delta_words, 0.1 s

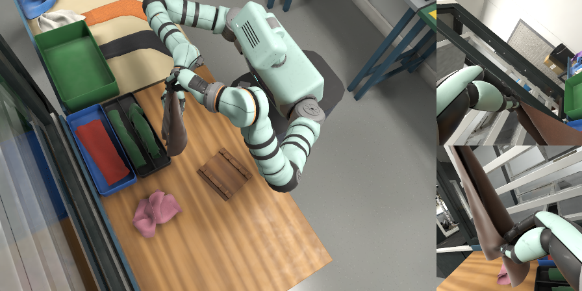R -41 883 487, 39 31 -87, -88 -17 -45, 0, tips 12 38 102, 18 45 105, 3 45 104. L -52 668 442, -57 79 24, 68 62 -40, 0, tips 13 -38 105, 18 -42 105, 3 -36 103. Base. Camera 1938, 8 91 40, 100 -8 0

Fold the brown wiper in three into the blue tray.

R right 0t503513493i499488495m501497499 L right 0 tipaway 0 open 1t503478489i497517491m501504498
